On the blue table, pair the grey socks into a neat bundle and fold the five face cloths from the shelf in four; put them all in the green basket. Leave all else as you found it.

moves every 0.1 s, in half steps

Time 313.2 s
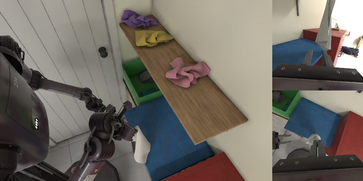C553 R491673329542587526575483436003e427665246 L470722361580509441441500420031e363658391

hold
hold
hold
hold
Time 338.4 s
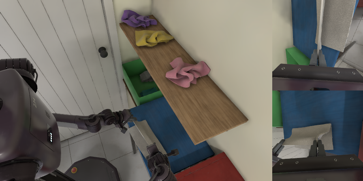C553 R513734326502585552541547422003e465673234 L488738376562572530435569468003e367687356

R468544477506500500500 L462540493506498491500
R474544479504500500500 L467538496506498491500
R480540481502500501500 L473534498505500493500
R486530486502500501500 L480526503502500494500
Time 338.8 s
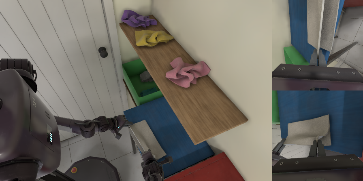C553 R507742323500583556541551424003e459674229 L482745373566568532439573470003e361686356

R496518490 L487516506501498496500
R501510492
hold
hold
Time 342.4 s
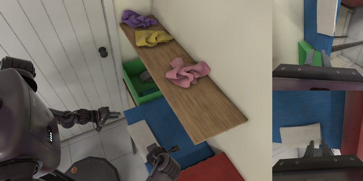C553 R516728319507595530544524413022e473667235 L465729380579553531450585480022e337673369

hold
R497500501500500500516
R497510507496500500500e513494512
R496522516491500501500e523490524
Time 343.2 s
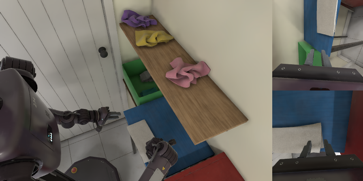C553 R515740324506599515544511411038e478666246 L465730380579553531450585480022e337673369

R495548507
R497544503
R497532501
R496522500
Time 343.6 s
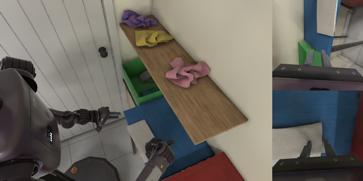C553 R515748325506599512544508411038e477668250 L465729380579553531450585480022e337673369

R498510499 L498500499
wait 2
R498498499
hold
R498500499
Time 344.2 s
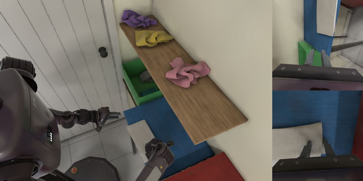C553 R515749325506599513544508411038e477668250 L465730380579553531450585480022e337673369

R498502499
hold
R498502499
R499504502
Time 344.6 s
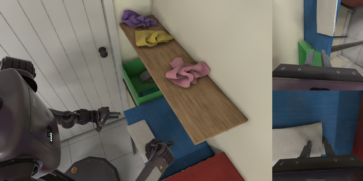C553 R515750325506599513544508411038e476668250 L465730380579553531450585480022e337673369

hold
R498500499
R498502499
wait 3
R498502499
R498504499
hold
R498504499
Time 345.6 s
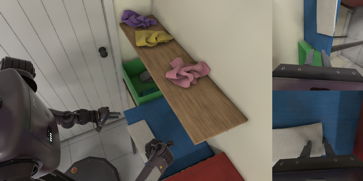C553 R515751325506599513544508411038e476669250 L465730380579553531450585480022e337673369

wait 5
R498506499500500500490
R498506499500500500490
R498504499500500500490
R498504499498500499490
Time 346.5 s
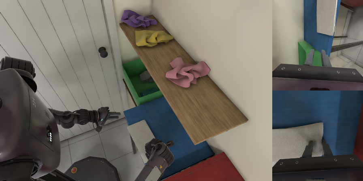C553 R515751325506599513544509411024e476669251 L465730380579553531450585480022e337673369

R499504497498500499490
R500504496500500500490
R500506496500500500490
R500506496498500499493
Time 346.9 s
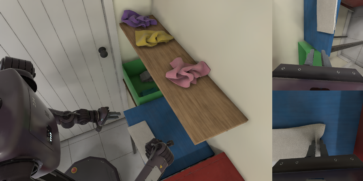C553 R515751326506599513544509411011e476669251 L465730380579553531451585480022e337673369

R500506496498500499494
R500506496500500500494
R500506496500500500495
R498506495498500499495
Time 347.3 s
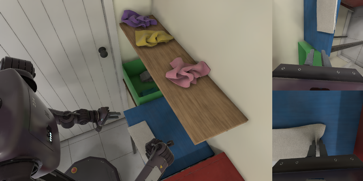C553 R515750326506599513544509411010e477669251 L465730380579553531450585480022e337673369

hold
hold
hold
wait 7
R497490501
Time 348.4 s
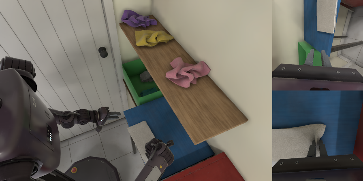C553 R515750326506599512544508411009e476669251 L465730380579553531450585480022e337673369

R495480502499500497500
R494466510
R489454517499500497500
R485448526
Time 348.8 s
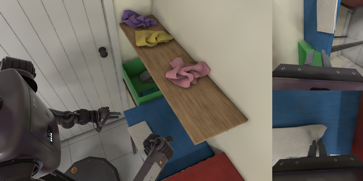C553 R513742329508599512544507411008e477668251 L465730380579553531450585480022e337673369

R482452529499500497500
R481456536e515488532
R480458539498500499500e524476536
R477462542e529468540
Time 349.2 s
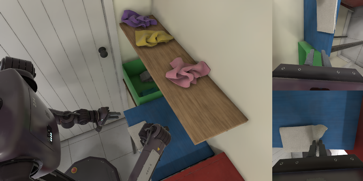C553 R509733337509599511545506411008e480665257 L465730380579553531450585480022e337673369

R476470544e529466542
R473480545498498499500e523470546
R473492545e516474547
R473502545498500499500e514472551
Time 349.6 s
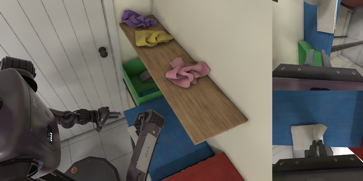C553 R504730347509599510545505411008e485659266 L465730380579553531450585480022e337673369

R472508547496500499500e511472554
R474514548e498484558
R474518548498500499500
R474522543496500499500
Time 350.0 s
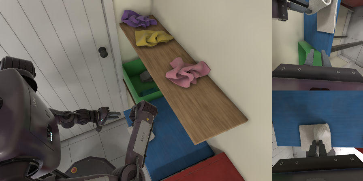C553 R498734358510599508545502411008e485655278 L465730380579553531450585480022e337673368

R475526540496500499500
R478530539496500499500
R480534535495500496500
R483536527495500496500
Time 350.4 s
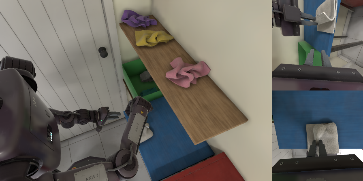C553 R494741367511599504545498411008e480656290 L465730380579553531450585480022e337673368

R487534521494500498500
R491526512496500499500
R493518506497500497500
R498510499
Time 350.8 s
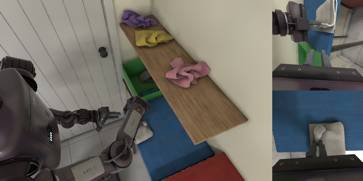C553 R492746369513599500545494411008e475656297 L465730380579553531450585480022e337673368

R498502499
hold
hold
R498500499500500500536
R497498501
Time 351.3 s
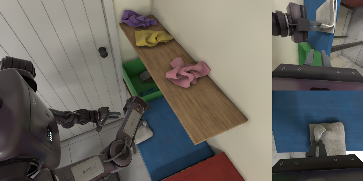C553 R492746370513599500545494411008e474656298 L465730380579553531450585480022e337673368

R497498503
R497496503
R497496503
R497496503
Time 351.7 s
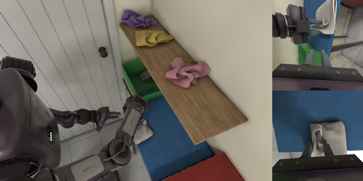C553 R492746371513599500545494411039e474656299 L465730380579553531450585480022e337673368

R497496503502500501500
R497496501
R498496499
hold
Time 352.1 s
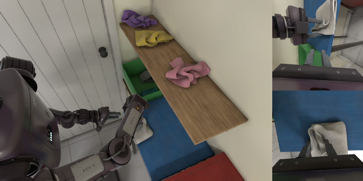C553 R491746372513599501545495411044e474655299 L465730380579553531450585480022e337673368

hold
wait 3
R500498496
hold
R500498496
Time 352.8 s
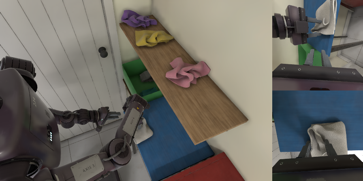C553 R492745371513599501545495411044e474655299 L465730380579553531450585480022e337673368

hold
hold
R497484503
R495470507
R497456507
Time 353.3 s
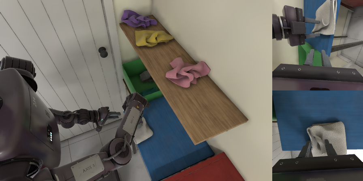C553 R491742372513599501545495411044e474655299 L465730380579553531450585480022e337673368

R504450506501500498500
R523452503503500497500
R542460497506502496500
R554474494509502495500
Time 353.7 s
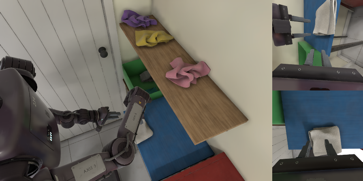C553 R496733373515599503544496411044e478652298 L465730380579553531450585480022e337673368

R557486493507500494500
R556496490505500493500
R554504489504502495500
R552512489504502495500
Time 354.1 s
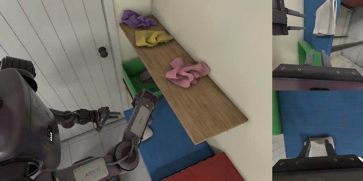C553 R509732372519598507544498410044e481650294 L465730380579553531450585480022e337673369

R546516488502502494500
R535516488502502494500
R525512493
R511506494501500498500
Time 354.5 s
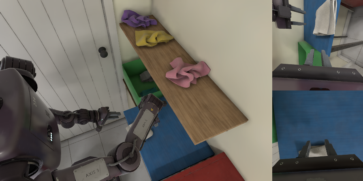C553 R517736370522597508543498410044e482650294 L465730380579553531450585480022e337673369

hold
R499498497
hold
R499500497500500500520 L499500497501500498540
R499506497 L500502489501500496540
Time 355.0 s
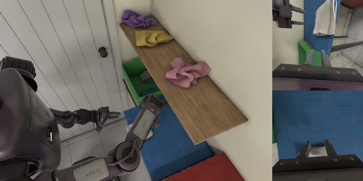C553 R518736370522597508543498410044e481650294 L465730380579553531451585480022e337673369

R496514499502502501500 L499506480504500495540
R494524500 L499510471506500491538
R494530498503504499500 L498516462504500489500
R494530498 L499518461505500487500
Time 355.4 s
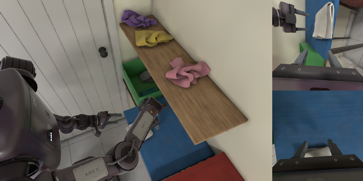C553 R517741370522597509541499409064e480652295 L465732374582547532456588483064e338674365

R494528498502504501500 L499518461505500487500
R494524498502504501500 L500520463505500487500
R494520498502504501500 L500522463505500487500
R494516498 L500522463505500487500
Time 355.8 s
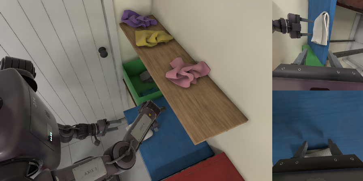C553 R516747370522597509538500408064e478654296 L465737367586537534465593486064e340676360

R493512495500504500500 L500524463504500489500
R493510495 L499528465504500489500
R493508497 L499530465504500489500
R493508495 L500528468504500489500
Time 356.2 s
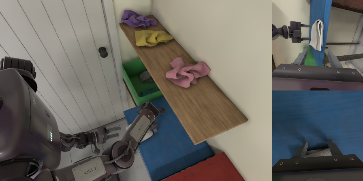C553 R515750370522597509537500407064e476655296 L465743359589528535473596490064e345678355

R491506494 L502526468504500489500
R488502493 L502524473504500489500
R482500491 L504520478504500491500
R473500487 L507516483502500494500
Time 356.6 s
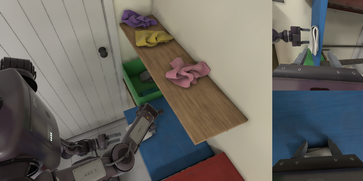C553 R513751369522597509537500407064e477656294 L466749353591520536481598493064e351681350

R465500486 L508512486501500496500
R468498487 L506508491501500496500
R478498489e506502485 L504504495
R487498495
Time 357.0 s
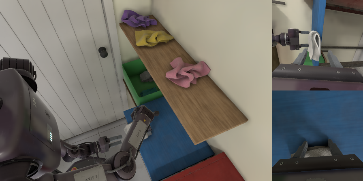C553 R506751367522597509537500407064e478659289 L467751351592517536484599494064e355682347

hold
R498498499
hold
hold
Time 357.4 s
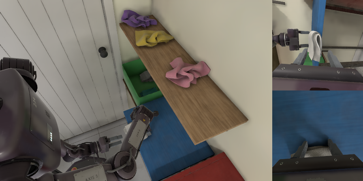C553 R506751366522597509537500407064e478659289 L467751351592517536484599494064e355682347

R506494502 L512498507
R511486504 L527498513
R513472501501500496500 L534498518
R511460494502500494500 L536496517
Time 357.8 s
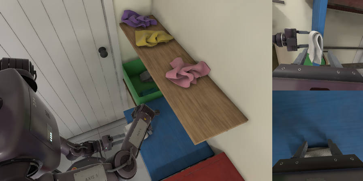C553 R508748367523597509537500407064e479658289 L472751354592517536484599494064e358684349

R510448480503500493500 L533496513
R510440470506500491500 L526496510
R510442463504500489500 L519498507
R510450459505500487500e524490445 L517498507
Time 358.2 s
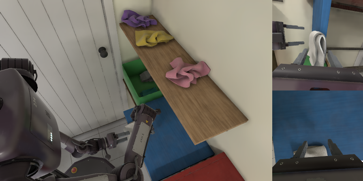C553 R511736361530595512537500407064e484657278 L479750357592517536484599494064e362685350

R511458457506500485500 L515498506
R513462451507500483500 L513498505
R509468450507500483500 L509498504
R508474454506500485500 L503498503
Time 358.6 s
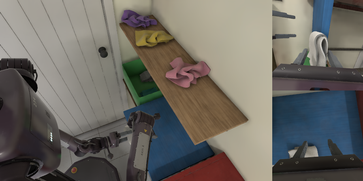C553 R514728351541590517537501407064e488655263 L482750358592517536484599494064e364686350

R504480463503500488500 L501498503
R502488473501500492500
R501494487501500496500
hold
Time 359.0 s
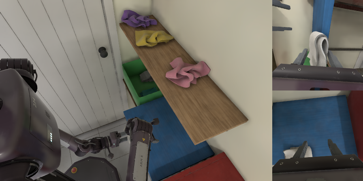C553 R515725345546587519537501407064e489654255 L482750358592517536484598494064e364686350

hold
hold
hold
R497498501
R497500503
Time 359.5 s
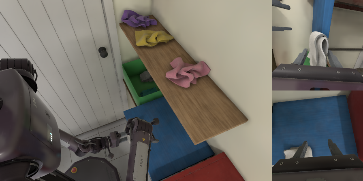C553 R515725346546587519537501407064e489654255 L482750358592517536484598494064e364686350

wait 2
R498498499
hold
L498498499500500500460
L498498499500500500460
L498500499500500500460
hold
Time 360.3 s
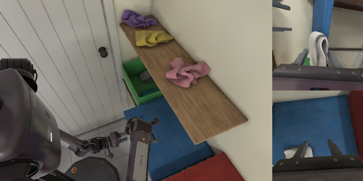C553 R514725346546587519537501407064e489654256 L482750358592518536484598494060e364686350

L499498502
L499498502500500500460
L498498499500500500490
L498498499500500500490
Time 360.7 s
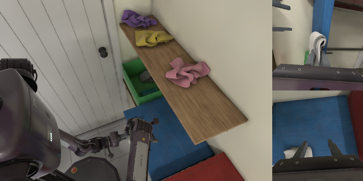C553 R514725346546587519537501407064e489654256 L482750358592517536484598494014e364686350

L498500499500500500491
L498500499500500500493
L500500500500500500493
L500500500500500500490
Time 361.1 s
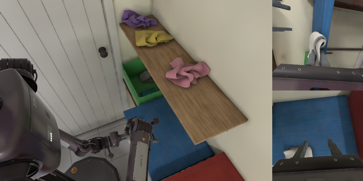C553 R515725346546587519537501407064e489654256 L482750358592517536484598494011e364686350

L497500501500500500493
L497500501500500500494
L498500499500500500494
L498500499500500500494
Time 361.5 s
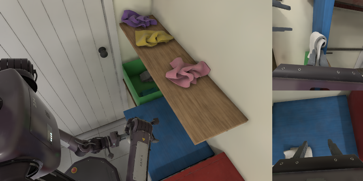C553 R515725346546587519537501407064e489654256 L482750358592517536484599494010e364686350

hold
hold
hold
hold
hold
